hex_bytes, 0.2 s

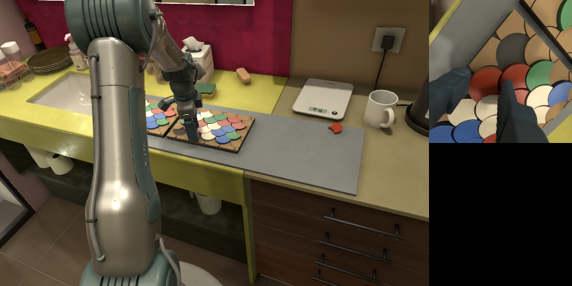R -145 631 796, 0 98 20, -1 -20 98, 38. Base. Camera 1500, -8 67 74, 99 12 0

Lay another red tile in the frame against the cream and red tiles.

7F681B8177E98027E4A4B800800800
